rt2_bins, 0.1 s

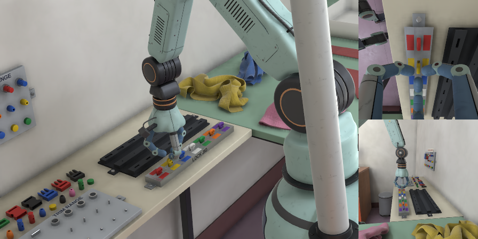R 368 -172 47, 0 0 -100, 69 -73 0, 16, tips 0 -16 132, 14 8 133, -14 8 132. Base. Camera -176 1067 855, 34 -82 -46, -94 -34 -7

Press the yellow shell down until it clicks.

0 127 128 127 128 128 128 243 128 128 128 128 128 128 128 128 128 128 128 128
